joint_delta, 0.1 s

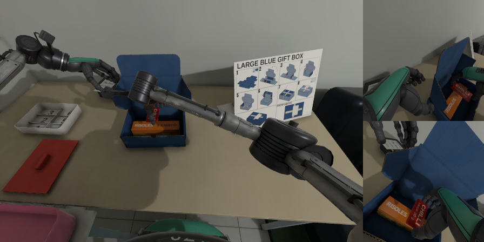R joints 65 0 -72 85 22 -90 67, 498 136 930, 2 -1 -100, 100 8 2, 71, tips 15 0 124, 21 86 125, 4 86 126, -12 80 122, -27 82 109. L joints 56 58 -38 72 109 -72 -7, 560 304 1011, -22 -58 -78, -94 35 0, 63, tips 15 -8 125, 21 -85 125, 4 -85 126, -13 -86 122, -27 -89 109. Torso joints 282. Base. Head 3 45. Camera 118 5 1333, 65 4 -76, 6 -100 -1

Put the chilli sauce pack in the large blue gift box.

R492502495498493509504485t500513501i500493500m500496500r500500500l500500500 L500500500501500500501501t500500500i500501500m500500500r500500500l500500500 B500500500
